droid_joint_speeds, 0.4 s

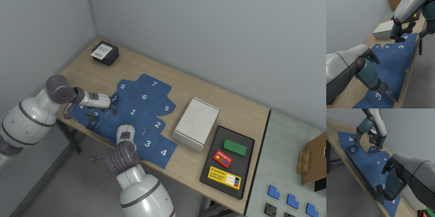R joints 39 28 -48 122 16 -79 32, 580 11 122, 12 1 -99, 90 43 11, 28, tips 24 24 133, 25 90 136, 9 54 93. L joints 30 25 -12 110 43 -83 -17, 646 177 124, 2 -1 -100, -75 66 -2, 54, tips 22 -7 153, 21 -109 155, 8 -54 93. Torso joints 543. Base. Camera 284 -232 987, 52 18 -84, 45 -89 8

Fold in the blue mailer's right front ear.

[-0.37, 0.15, -0.06, 0.24, -0.58, 0.15, 0.27, 0.82, 0.000, 0.002, 0.002, 0.002, -0.006, 0.001, 0.000, 0.000, 0.000, -0.10, -0.07, -0.11, -0.25, -0.02, 0.28, -0.28, 0.55, 0.000, 0.000, 0.000, 0.000, 0.000, 0.000, 0.000, 0.000, 0.000, 0.000, 0.000, 0.000, 0.000]
